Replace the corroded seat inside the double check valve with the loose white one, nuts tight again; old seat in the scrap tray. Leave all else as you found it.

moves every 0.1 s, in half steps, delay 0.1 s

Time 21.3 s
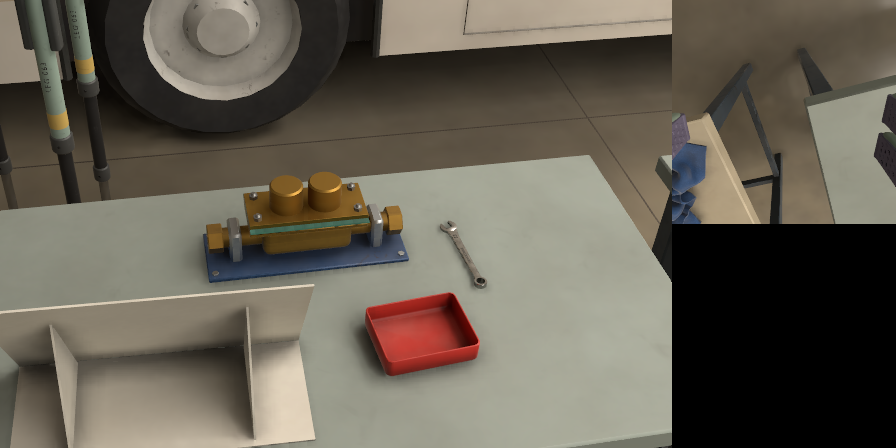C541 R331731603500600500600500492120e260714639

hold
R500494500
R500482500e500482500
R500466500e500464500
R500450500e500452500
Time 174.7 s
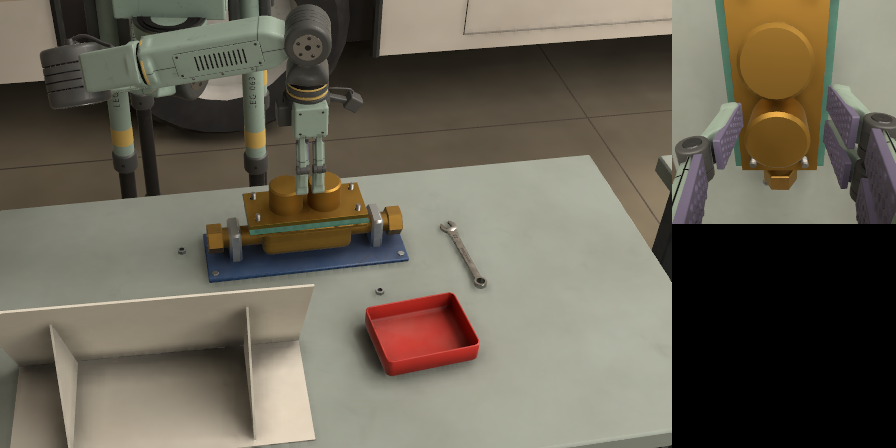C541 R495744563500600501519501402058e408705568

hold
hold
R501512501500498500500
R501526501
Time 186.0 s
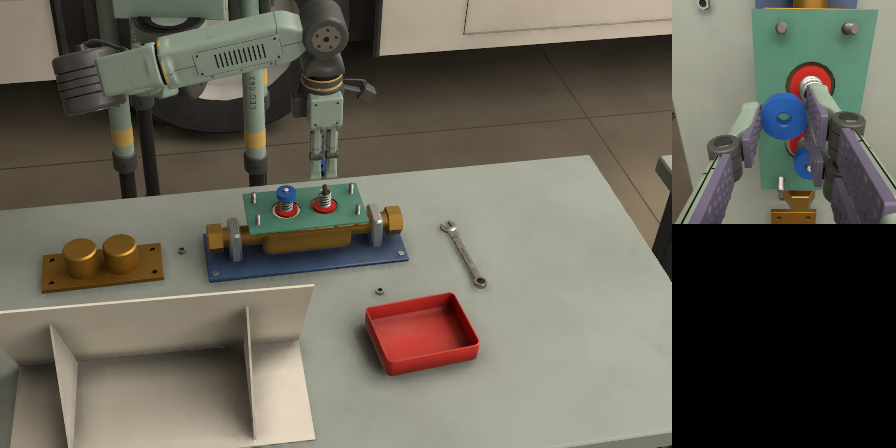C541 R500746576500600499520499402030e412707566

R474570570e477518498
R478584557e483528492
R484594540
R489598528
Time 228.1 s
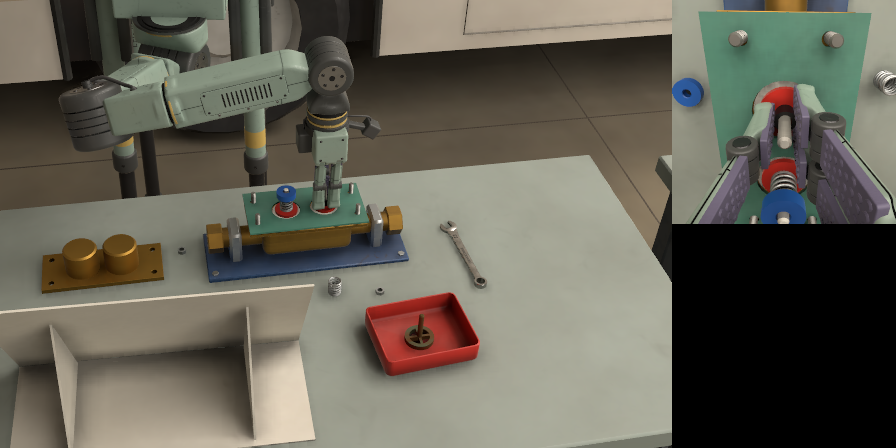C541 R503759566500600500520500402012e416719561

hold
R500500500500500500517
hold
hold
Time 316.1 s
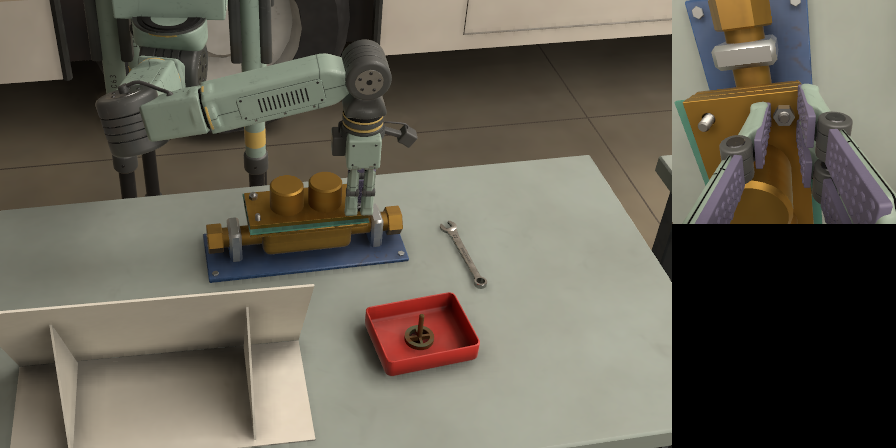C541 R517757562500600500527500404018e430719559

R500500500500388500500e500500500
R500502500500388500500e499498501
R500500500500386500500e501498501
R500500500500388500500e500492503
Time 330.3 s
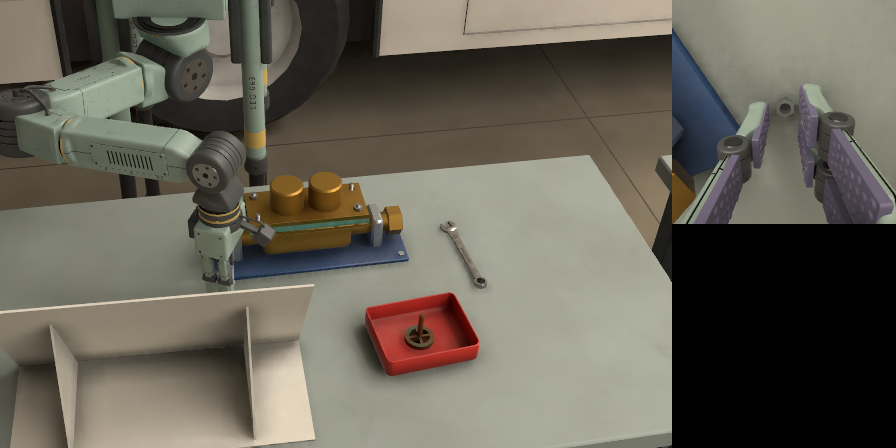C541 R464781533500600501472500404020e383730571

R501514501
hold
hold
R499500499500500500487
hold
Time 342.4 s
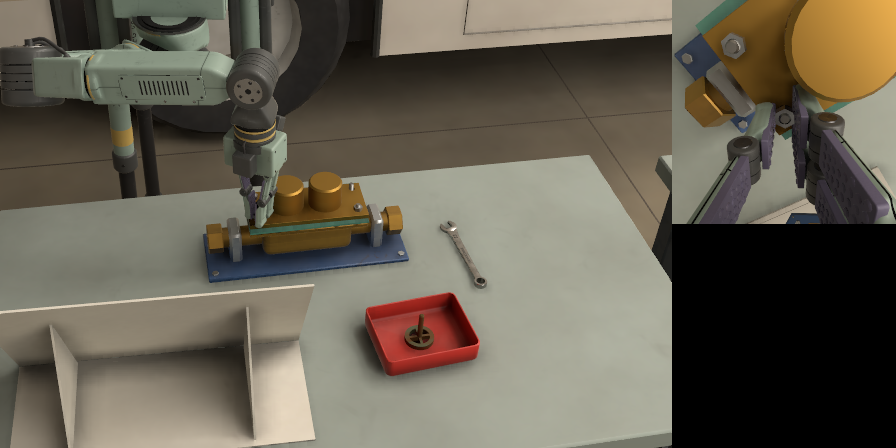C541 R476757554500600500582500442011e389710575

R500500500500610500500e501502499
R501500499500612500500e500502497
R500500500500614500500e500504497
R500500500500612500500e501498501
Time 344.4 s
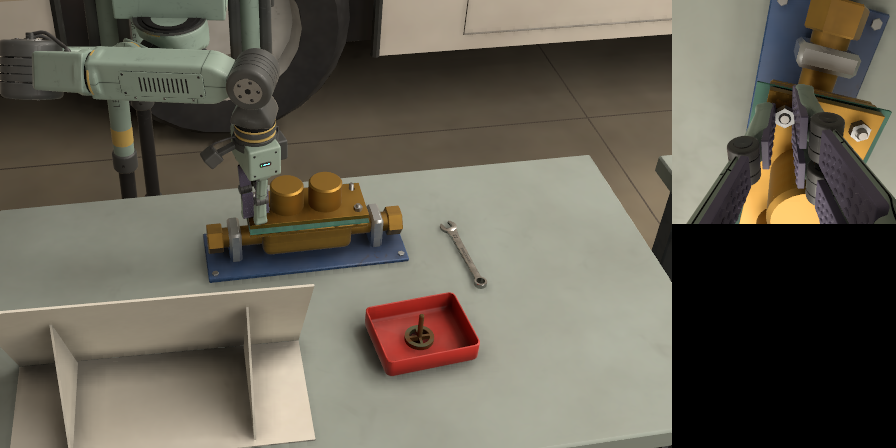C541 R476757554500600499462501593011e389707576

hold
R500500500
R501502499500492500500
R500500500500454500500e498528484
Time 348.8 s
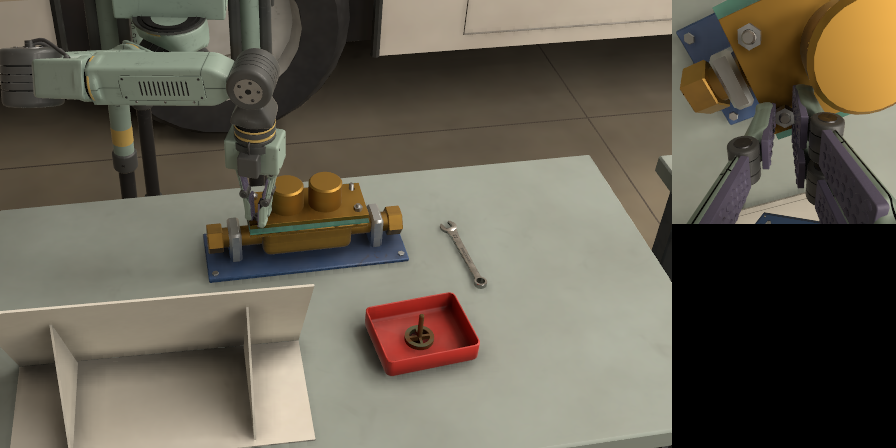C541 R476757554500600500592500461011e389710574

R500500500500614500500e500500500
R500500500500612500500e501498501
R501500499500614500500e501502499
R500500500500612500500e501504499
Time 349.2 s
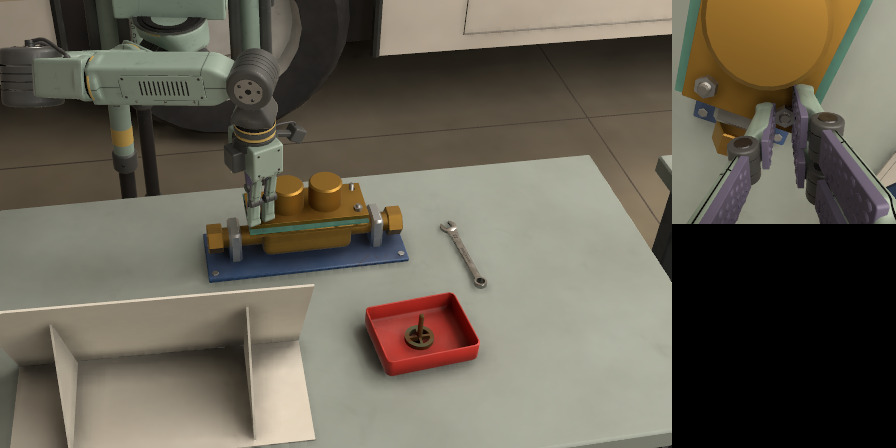C541 R476757554500600500535500406011e389710574

R500500500500612500500e500500500
R499500499500612500500e500504497
R499500499500612500500e500494503
R499500499500612500500e501498501
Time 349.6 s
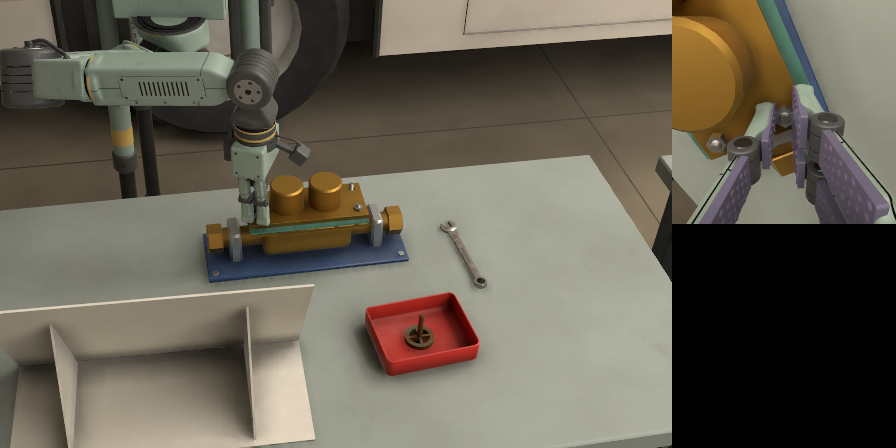C541 R476757554500600500457500410011e389710574

R499500499500614500500e501498501
R499500499500612500500e501502499
R499500499500612500500e503502497
R499500499501614501500e503498500
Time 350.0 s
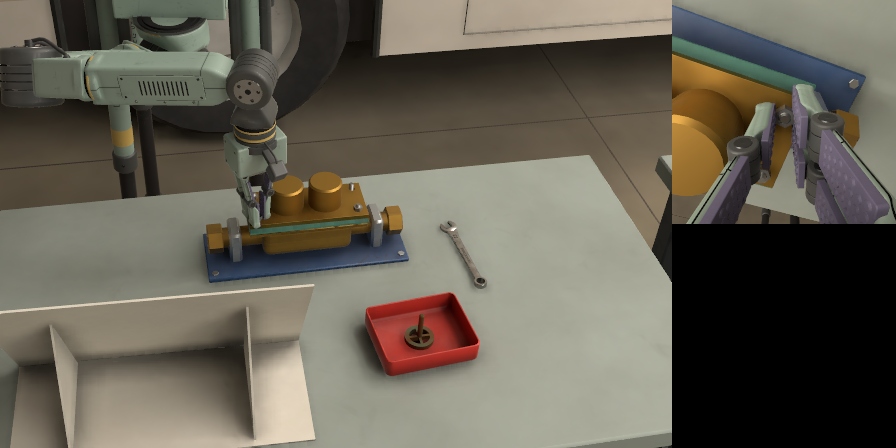C541 R476757554501600500405501468011e389710574

R499500499501614501500e503504497
R499500499499612501500e500494503
R497500500499612501500e500498500
R499500501500612500500e500496503
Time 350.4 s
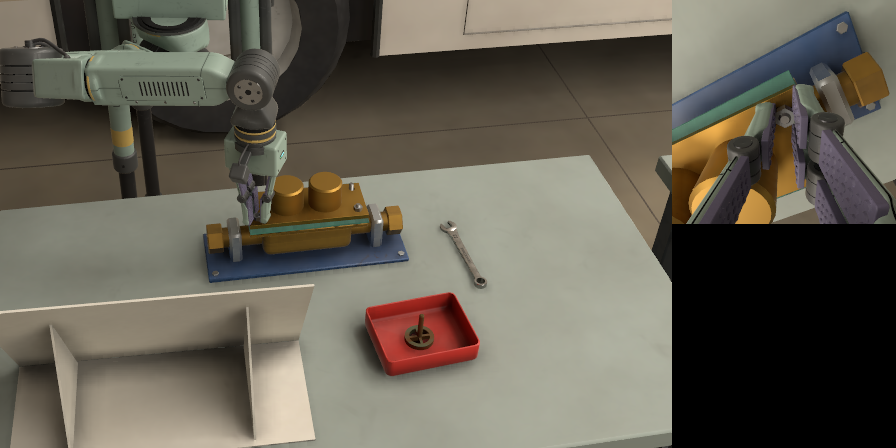C541 R476757554500600500412500547011e389710574

R499500501501608501500e501502499
R499500501501598501500
R499500501500566500500e499486507
R499498501500534500510
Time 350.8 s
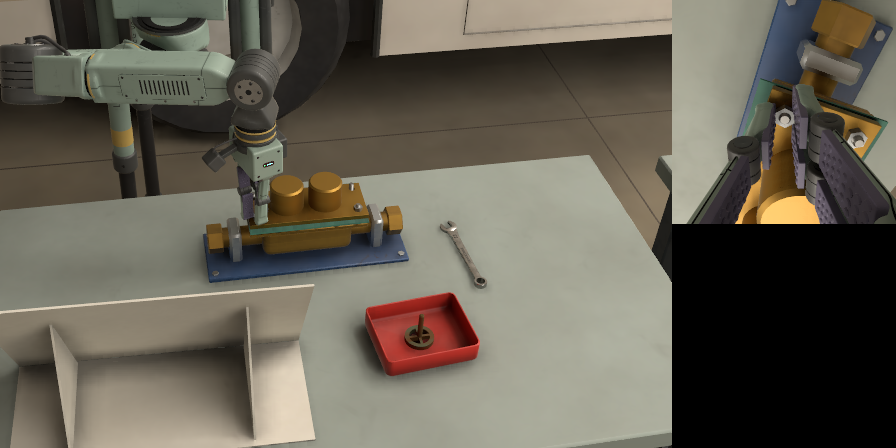C541 R476757554500600500459500591011e389708575

R499498501500510500507
hold
R500500500
R500502500501492501500
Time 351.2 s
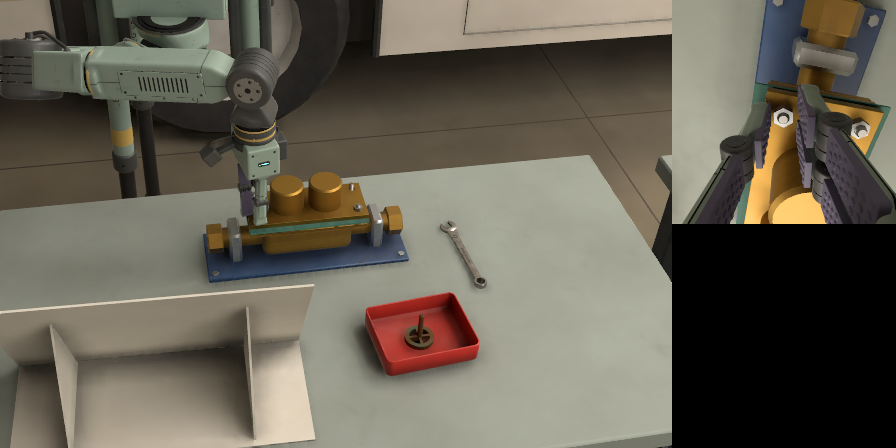C541 R476757554500600499463501593018e389708576

R500502500501456501500
R500500500500414500500
R501500499500390500500
R500500500500388500500e507554473
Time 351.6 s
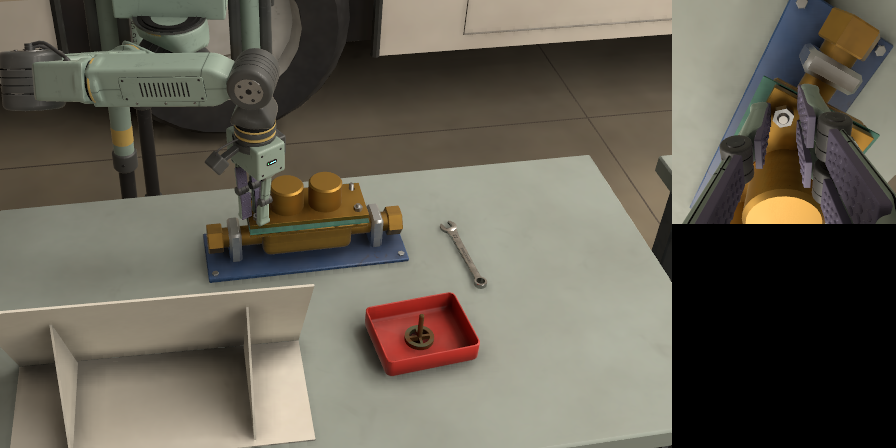C541 R476757554500600500423500563018e390713572

R500500500500388500500e504534484
R500500500500388500500e501516493
R500500500500388500500e500500500
R500500500500386500500e501502499
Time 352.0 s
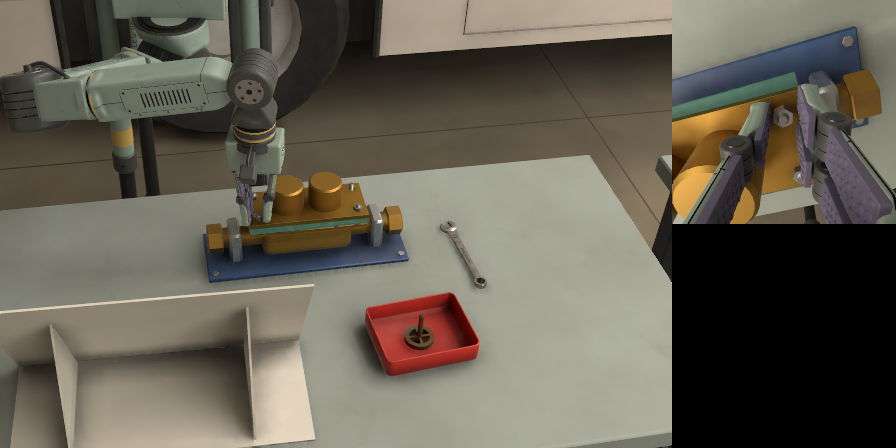C541 R476757554500600500401500488018e390718570

R500500500500390500500e500500500
R500500500500386500500e501502499
R500500500500388500500e499492504
R500500500500386500500e500500500
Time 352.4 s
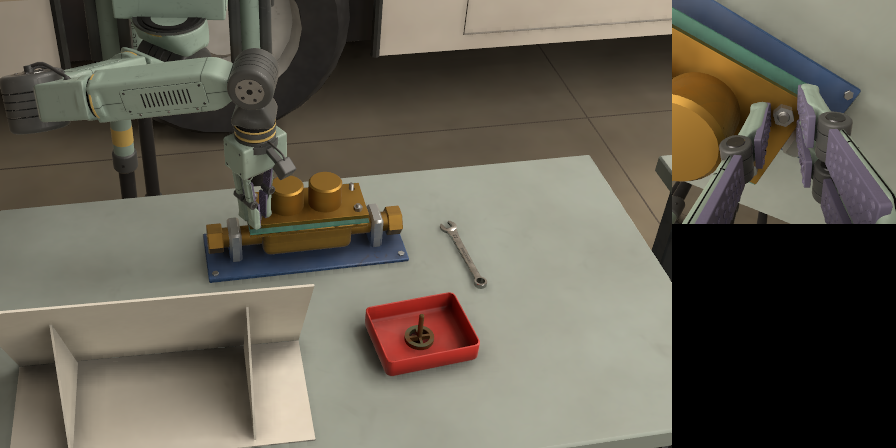C541 R476757554500600500440500420018e390718570

R500500500500388500500e499496501
R500500500500388500500e501508496
R500500500500388500500e499498501
R500500500500386500500e500508497
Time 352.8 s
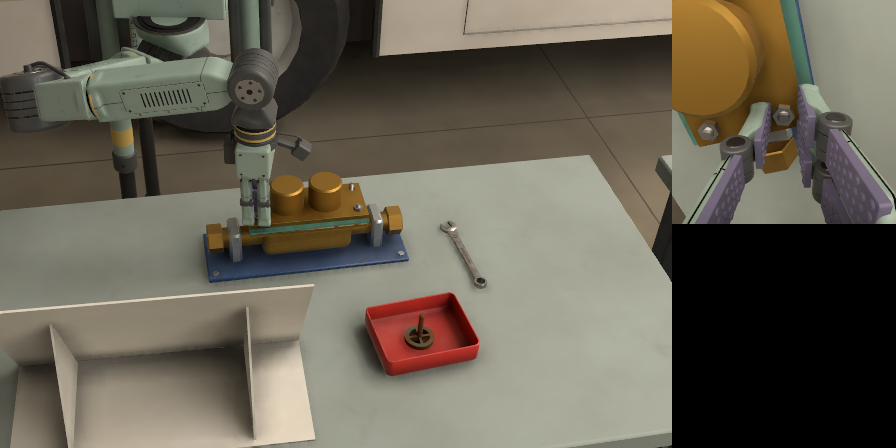C541 R476757554500600500516500401018e390718570

R500500500500388500500e499498501
R500500500500386500500e500500500
R500500500500388500500e499492504
R500500500500386500500e500500500
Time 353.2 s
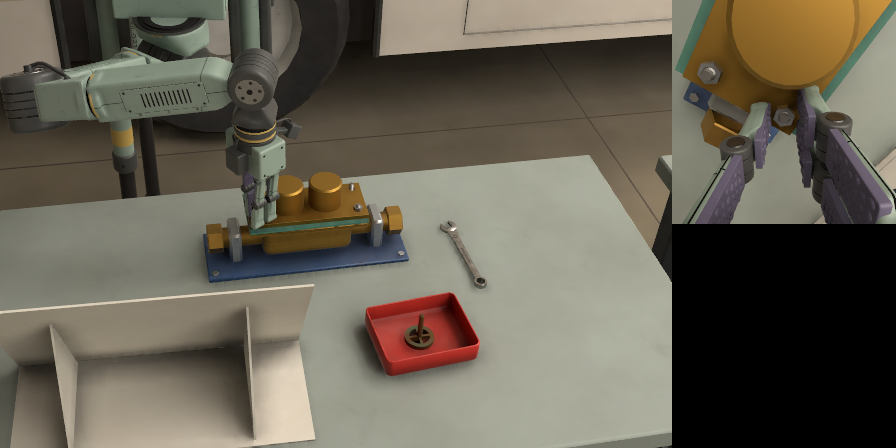C541 R476757554500600500581500442018e390718570

R500500500500386500500e500498500
R500500500500388500500e500506497
R500500500500386500500e500500500
R500500500500384500500e503506497
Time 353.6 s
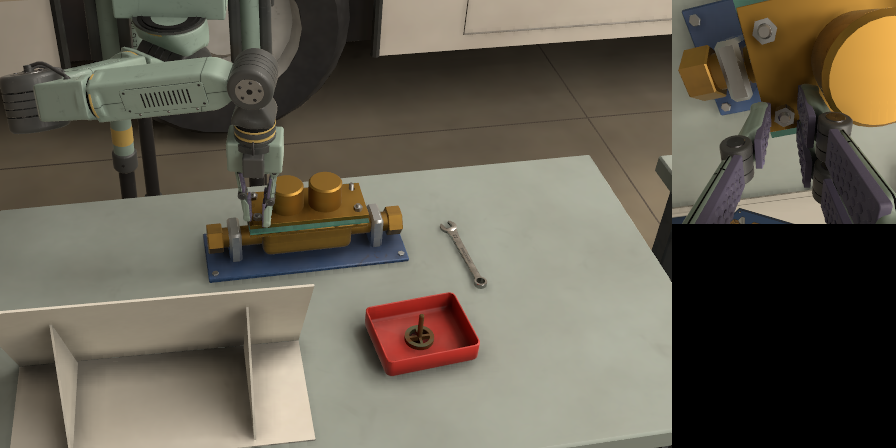C541 R476757554500600500598500519018e390719570

R500500500500388500500e500500500
R500500500500394500489
R500500500500432500500
hold
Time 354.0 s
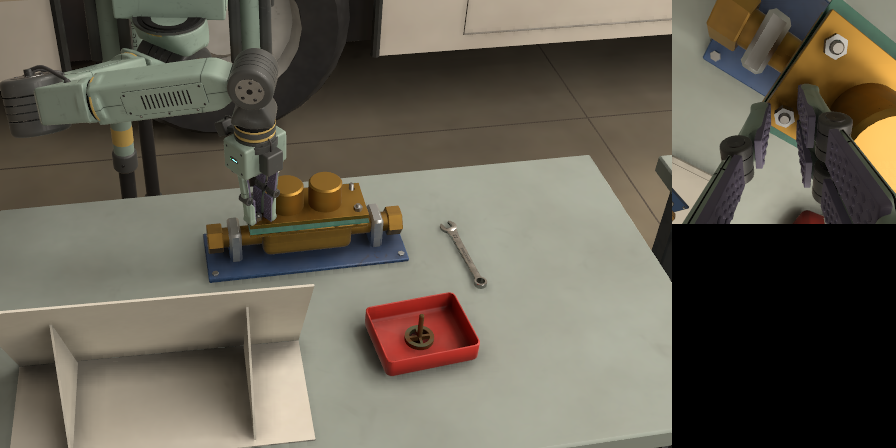C541 R476757554500600500564500577014e391721569

R500500500500494500500
R500500500
hold
R500500500500502500495
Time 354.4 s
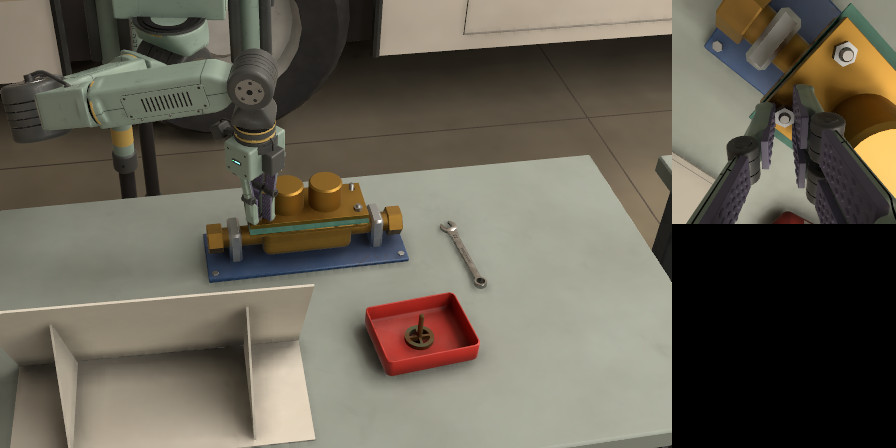C541 R476757554500600500561500579011e391721569

hold
hold
R500500500500544500500e495476511
R500500500500590500500
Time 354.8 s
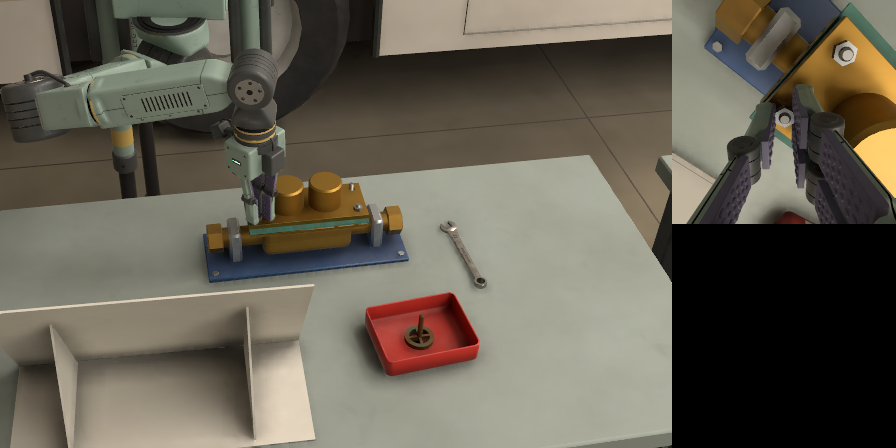C541 R476757554500600500570500572011e390720570

R500500500500610500500
R500500500500610500500
R500500500500614500500e499464518
R500500500500616500500e500478511
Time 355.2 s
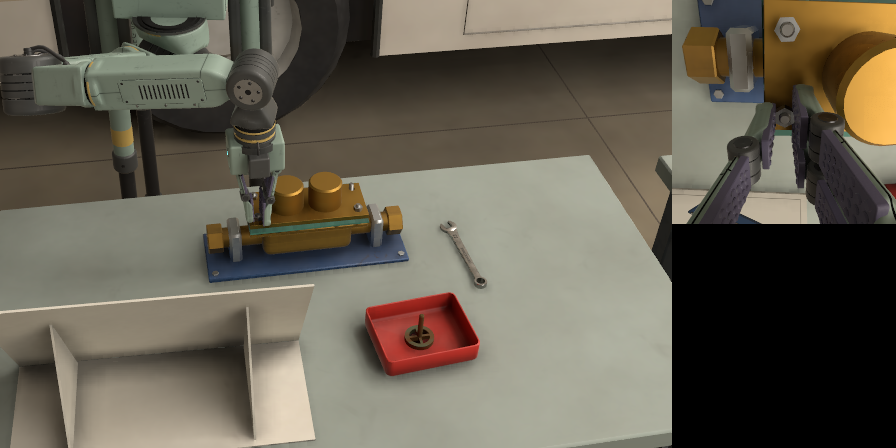C541 R476757554500600500600500500011e389711574

R500500500500612500500e501500499
R500500500500614500500e501496501
R500500500500612500500e503498500
R500500500500614500500e501496501
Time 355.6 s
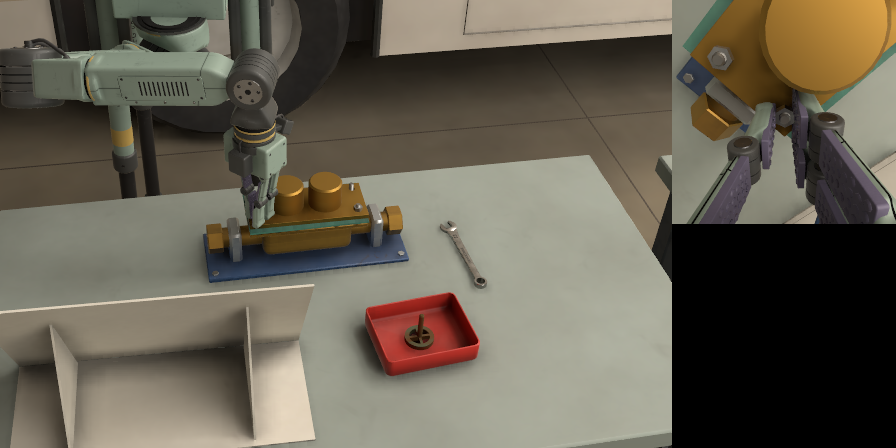C541 R476757554500600500570500429011e389710575

R501500499500614500500e501502499
R500500500500612500500e503504497
R500500500500614500500e500500500
R499500499500614500500e500504497
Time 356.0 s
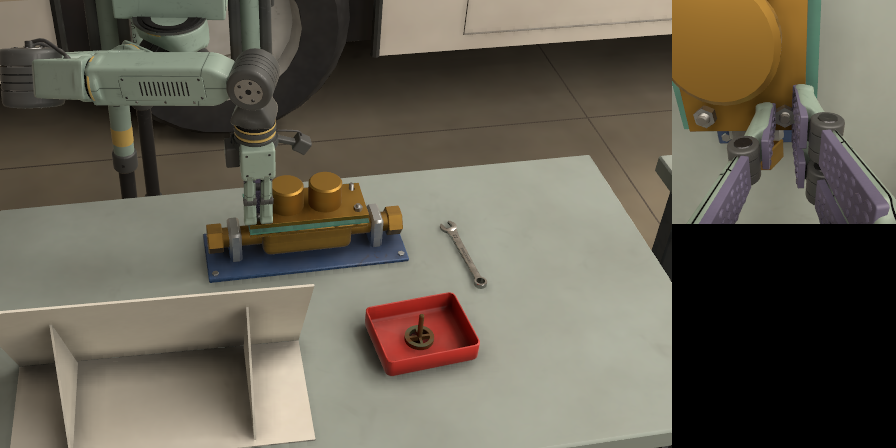C541 R476757554500600500497500400011e389710574

R499500499500616500500e500494503
R499500499500612500500e501498501
R499500499500614500500e500496503
R499500499500614500500e501502499
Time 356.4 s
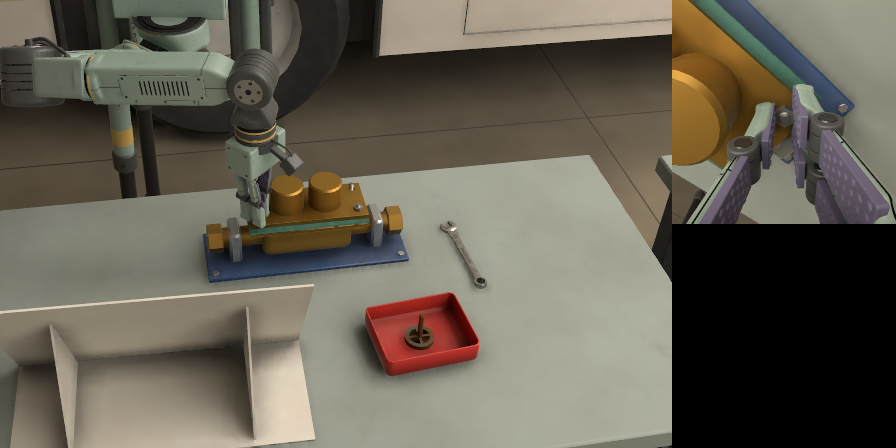C541 R476757554500600500425500433011e389710575

R499500499500614500500e500504497
R499500499500612500500e501502499
R499500499501610501500e503504497
R499500499501612501500e501492504
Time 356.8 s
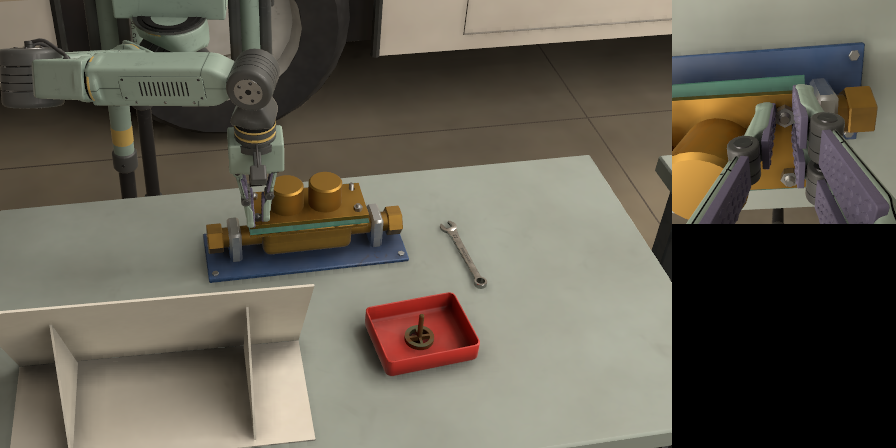C541 R476757554500600500400500508011e389711574

R497500500500614500500e501498501
R499500501499614501500e500494503
R499500501500608500500e501502499
R499500501500598500500e501492504
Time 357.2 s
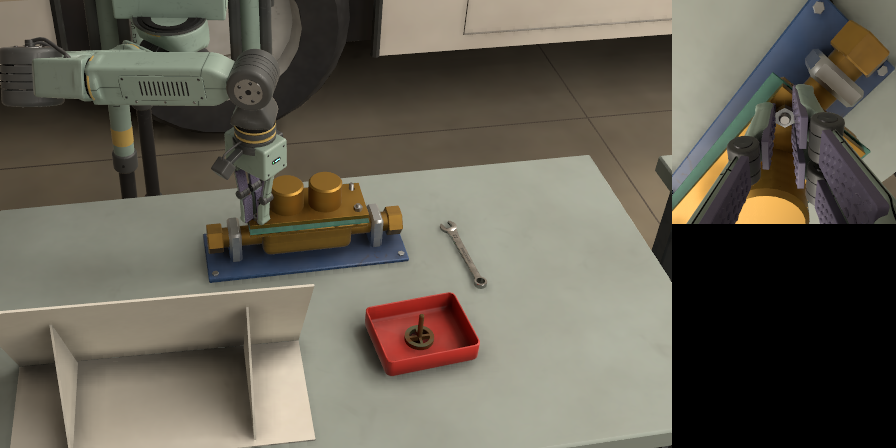C541 R476757554500600500436501577011e389710575

R499500501501564501500
R499500501501532501510
R499500501500510500507
hold
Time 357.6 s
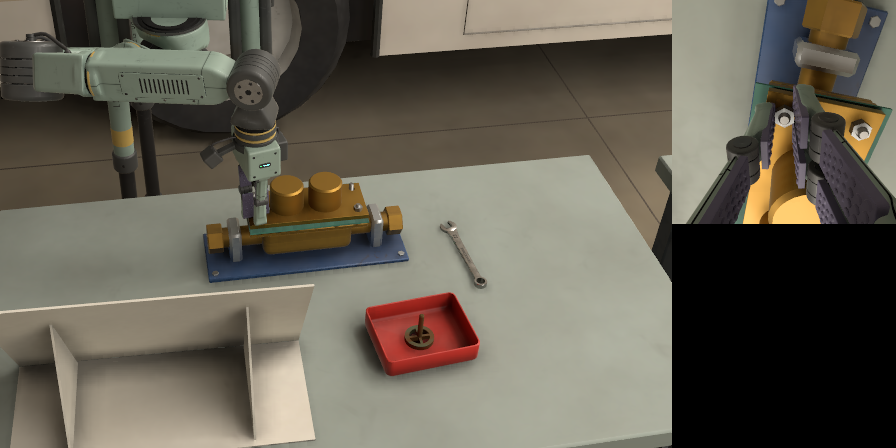C541 R476757554500600500463500593017e389708576

R500498500500500500500
R500500500501492501500
R500500500501456501500
R500500500500414500500
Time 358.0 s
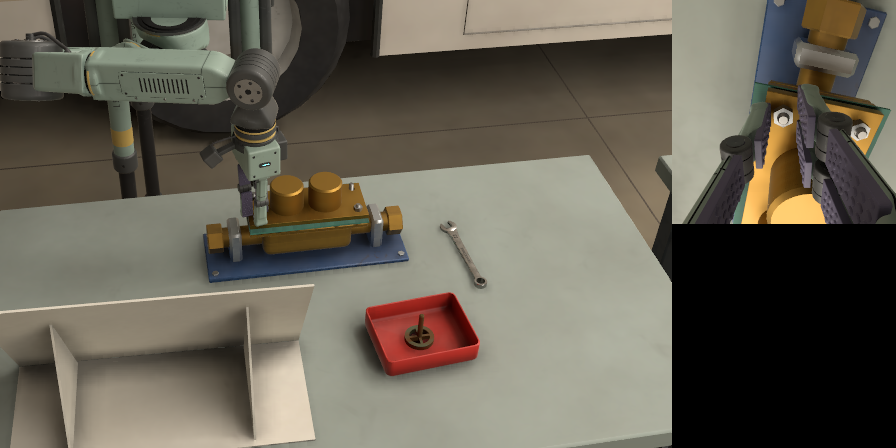C541 R476757554500600500453500588018e389709575

R501500499500390500500
R501500499500386500500e508554472
R500500500500388500500e503534483
R500500500500386500500e501516493
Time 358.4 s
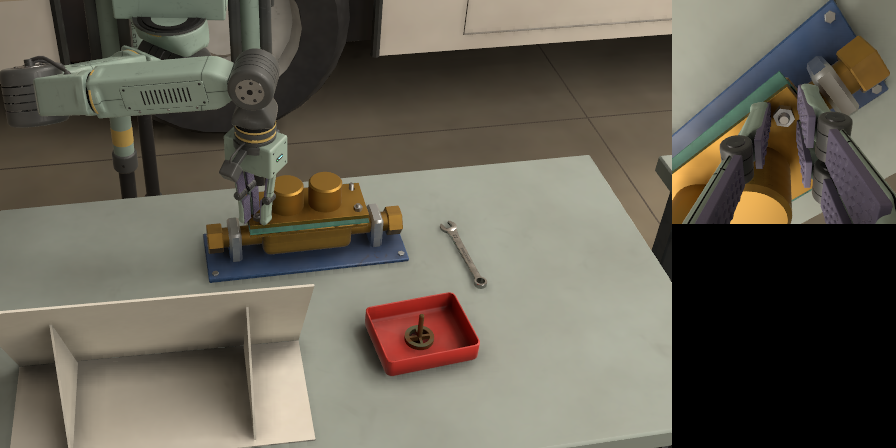C541 R476757554500600500404500528018e390718570

R500500500500388500500e500498500
R500500500500388500500e501504499
R500500500500388500500e500500500
R500502500500388500500e500502500
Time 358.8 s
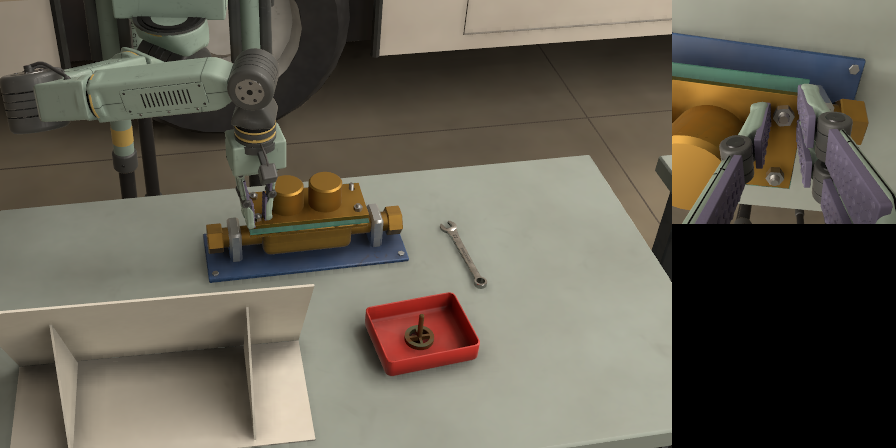C541 R476757554500600500413500451018e390719570

R500500500500388500500e499490504
R500500500500386500500e499504499
R500500500500388500500e499498501
R500500500500388500500e500506497
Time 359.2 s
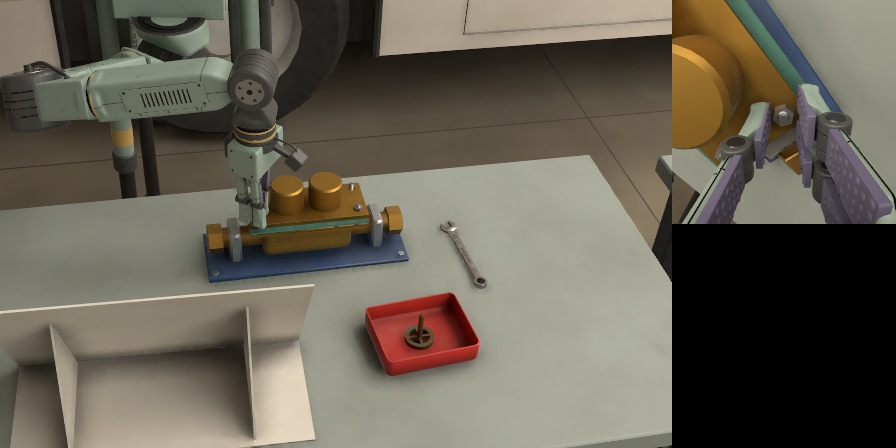C541 R476757554500600500476500403018e390718570

R500500500500388500500e499496501
R500500500500386500500e500506497
R500500500500388500500e499498501
R500500500500386500500e500500500
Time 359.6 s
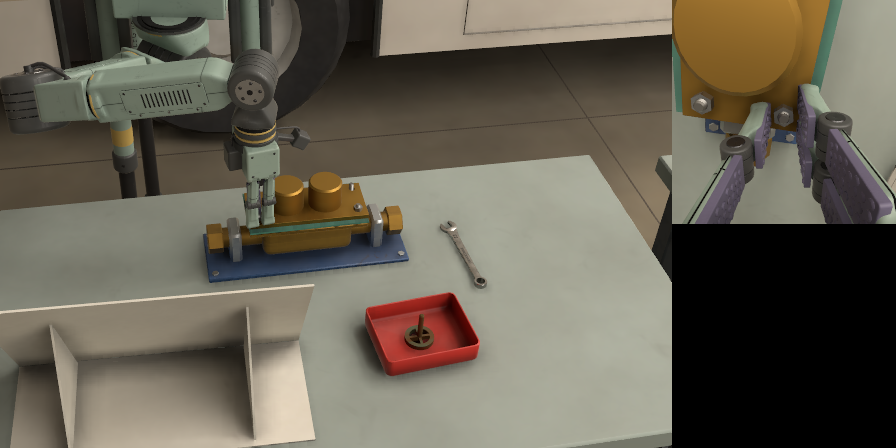C541 R476757554500600500553500415018e390719570

R500500500500388500500e500494503
R500500500500386500500e500502500
R500500500500386500500e499498501
R500500500500388500500e500506497
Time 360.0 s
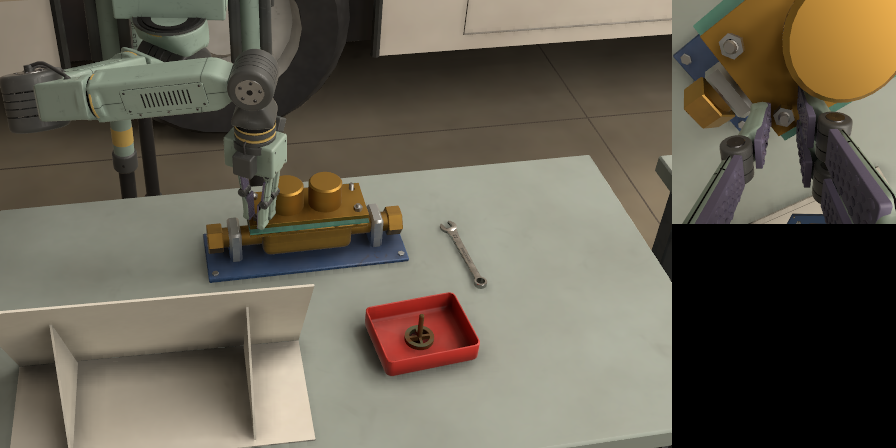C541 R476757554500600500598500480018e390718570

R500500500500390500500e500500500
R500500500500388500500e501504499
R500500500500388500500e499498501
R500500500500394500489
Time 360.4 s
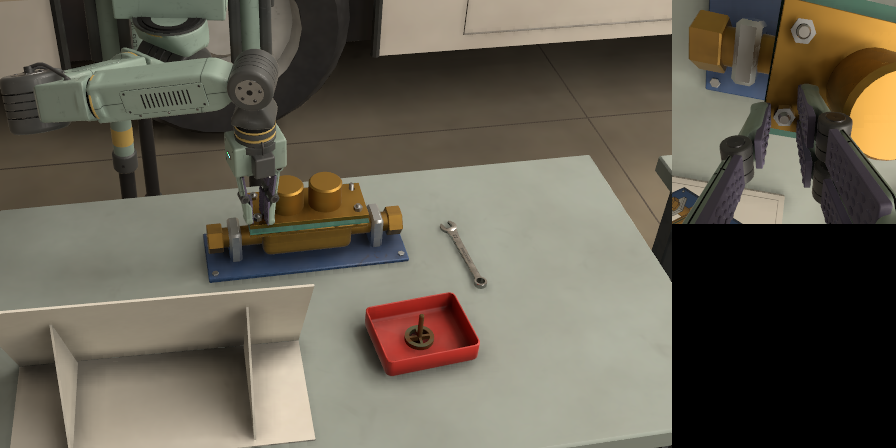C541 R476757554500600500583500556018e390719570

R500500500500430500500
R500500500500470500500
hold
hold
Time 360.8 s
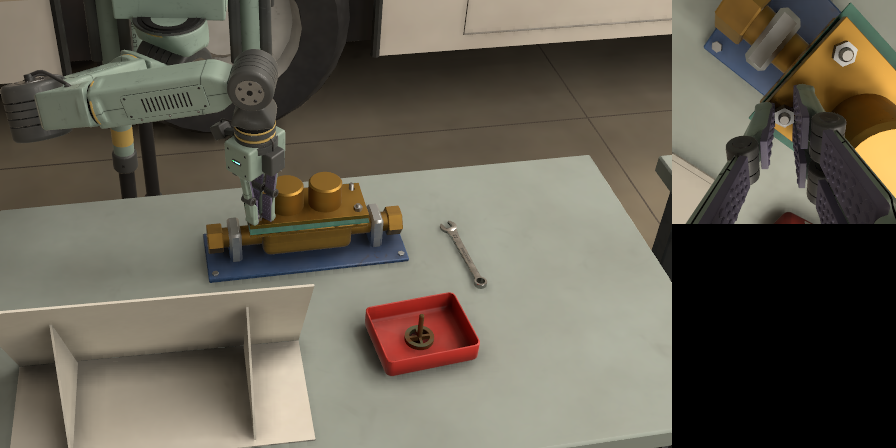C541 R476757554500600500562500579012e391721569

hold
hold
R500500500500544500500e495476511
R500500500500588500500
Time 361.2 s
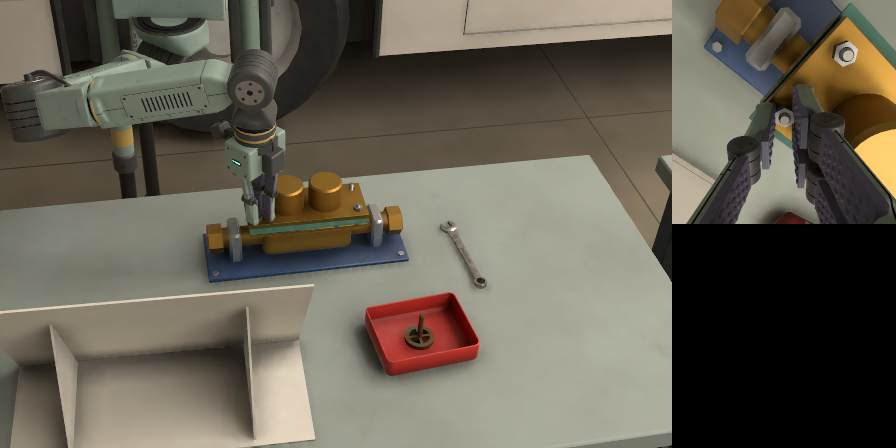C541 R476757554500600500570500572011e390720570

R500500500500610500500
R500500500500610500500
R500500500500612500500e497468517
R500500500500610500500e499480510
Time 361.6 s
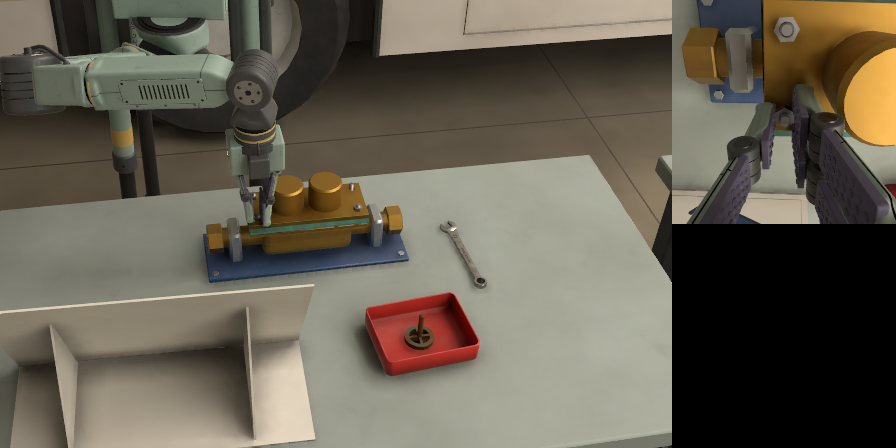C541 R476757554500600500600500501011e389711574

R500500500500612500500e500494503
R500500500500612500500e503492503
R500500500500614500500e503504497
R500500500500612500500e501502499
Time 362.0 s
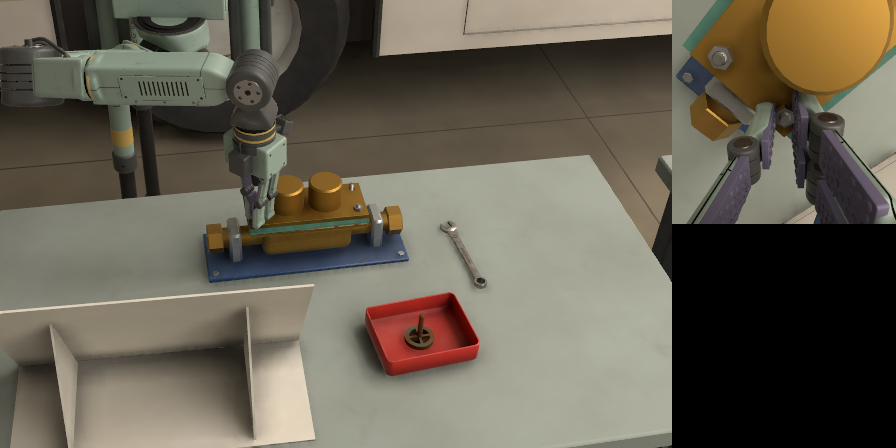C541 R476757554500600500571500430011e389710575

R501500499500612500500e503504497
R500500500500610500500e500494503
R500500500500610500500e501496501
R499498499500610500500e501502499
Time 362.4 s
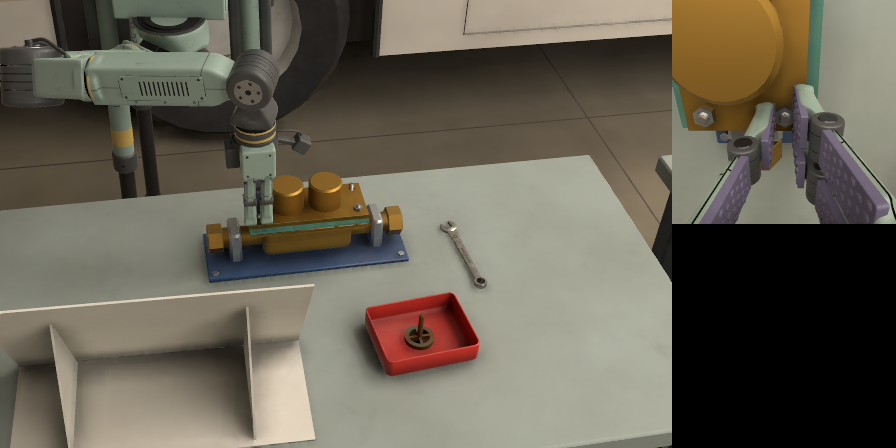C541 R476757554500600500499500400011e389710575

R499498499500612500500e501502499
R499498499500612500500e503504497
R499498499500612500500e501502499
R499498499500612500500e501502499
